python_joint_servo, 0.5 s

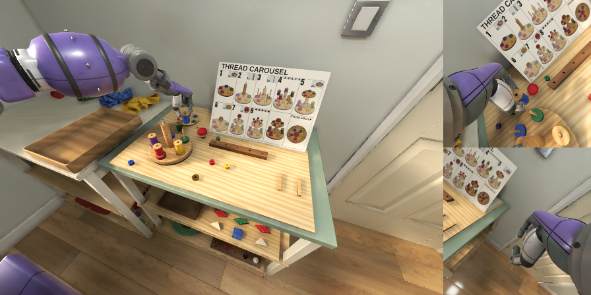R joints 102 72 -43 105 -102 83 -161, 534 -345 232, 0 0 -100, 99 17 0, 12, tips 17 28 106, 18 66 108, 6 43 74, -10 40 66. L joints 142 63 -113 91 90 -49 14, 610 322 142, 0 0 -100, -97 26 0, 14, tips 15 -27 124, 16 -66 125, 6 -45 63, -11 -43 56. Torso joints 332. Base. Head 20 43. Camera 190 28 437, 69 24 -68, 33 -94 0
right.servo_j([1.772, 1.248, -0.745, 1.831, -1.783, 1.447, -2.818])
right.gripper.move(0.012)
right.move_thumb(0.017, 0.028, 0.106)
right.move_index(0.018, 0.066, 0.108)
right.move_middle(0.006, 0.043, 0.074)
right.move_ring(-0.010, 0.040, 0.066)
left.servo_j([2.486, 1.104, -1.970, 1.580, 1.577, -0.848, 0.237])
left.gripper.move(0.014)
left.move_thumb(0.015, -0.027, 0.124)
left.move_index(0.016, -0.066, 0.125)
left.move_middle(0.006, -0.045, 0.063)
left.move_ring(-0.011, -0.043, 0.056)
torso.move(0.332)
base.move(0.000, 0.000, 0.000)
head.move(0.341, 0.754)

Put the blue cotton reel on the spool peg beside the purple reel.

right.servo_j([1.774, 1.247, -0.744, 1.830, -1.783, 1.450, -2.818])
right.move_thumb(0.017, 0.027, 0.106)
right.move_index(0.017, 0.066, 0.108)
left.servo_j([2.477, 1.247, -1.942, 1.491, 1.703, -0.885, -0.051])
left.gripper.move(0.000)
left.move_thumb(0.015, -0.035, 0.122)
left.move_index(0.017, -0.057, 0.123)
torso.move(0.331)
